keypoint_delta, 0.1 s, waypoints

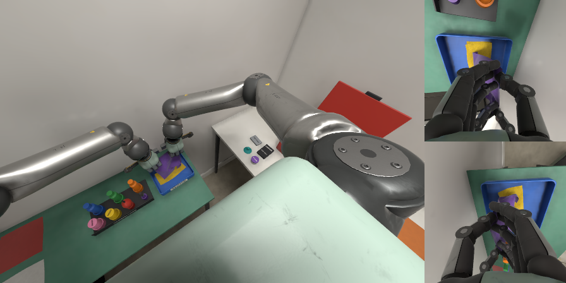R -195 663 407, -21 96 17, 55 26 -79, 0, tips 0 -7 145, 23 -1 145, 0 8 149, -23 -4 145. L -283 667 338, -9 97 24, -59 -25 77, 0, tips 0 7 145, 23 -1 145, 0 -9 148, -23 0 145. Base. Camera 807, 0 82 57, 100 0 0

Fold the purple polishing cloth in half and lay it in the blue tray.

R496507510493499500498501493t500510496i500500500m500489496r500500500 L491506507505500503506500503t500491496i500500500m500510496r500499500 B500501500
